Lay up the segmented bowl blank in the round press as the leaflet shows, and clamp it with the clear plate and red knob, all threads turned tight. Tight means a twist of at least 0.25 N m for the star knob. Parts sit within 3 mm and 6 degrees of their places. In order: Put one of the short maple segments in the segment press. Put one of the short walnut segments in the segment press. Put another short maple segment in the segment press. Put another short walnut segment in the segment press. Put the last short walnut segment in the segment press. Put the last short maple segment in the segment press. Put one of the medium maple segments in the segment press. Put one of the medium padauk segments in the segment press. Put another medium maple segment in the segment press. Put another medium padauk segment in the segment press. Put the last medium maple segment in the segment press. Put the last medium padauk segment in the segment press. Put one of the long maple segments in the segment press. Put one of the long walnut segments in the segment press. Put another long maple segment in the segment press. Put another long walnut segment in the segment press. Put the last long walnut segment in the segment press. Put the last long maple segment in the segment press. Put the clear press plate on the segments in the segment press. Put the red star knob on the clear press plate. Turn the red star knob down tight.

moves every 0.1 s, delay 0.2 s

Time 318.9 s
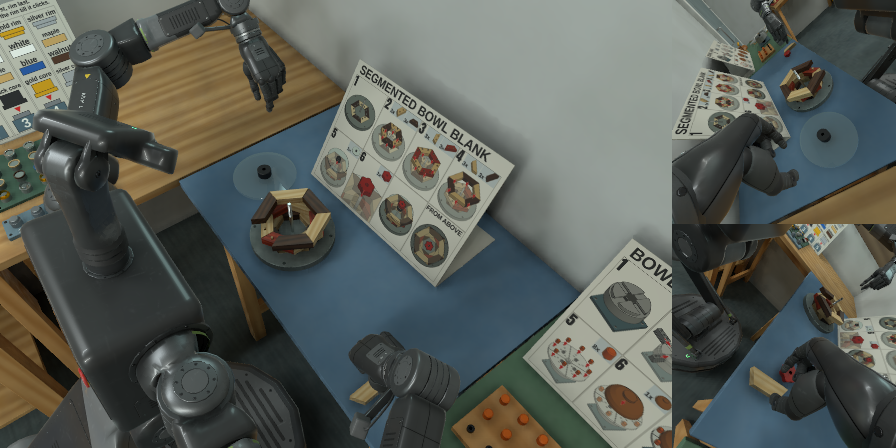C552 R515720332510599504438503578021t515522624i515572625m506544574r490540566l479539559e501674243 L458693488499600501442499581021t515479624i515427625m506456574r490460566l479461559e379659479

R499501500
hold
hold
hold
hold
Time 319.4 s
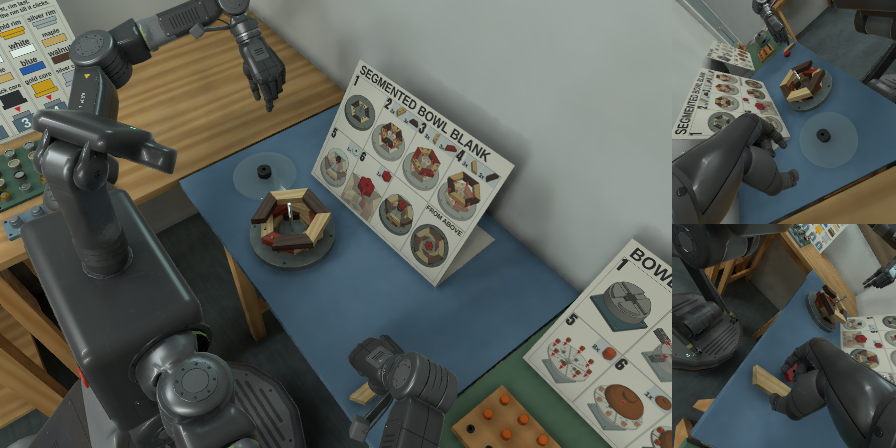C552 R515721333510599504438504578021t515522624i515572625m506544574r490540566l479539559e500673242 L458693488499600501442499581021t515479624i515427625m506456574r490460566l479461559e379659479

R500499500
R500499501
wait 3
R500502500
R501506500501500500500
R500510500
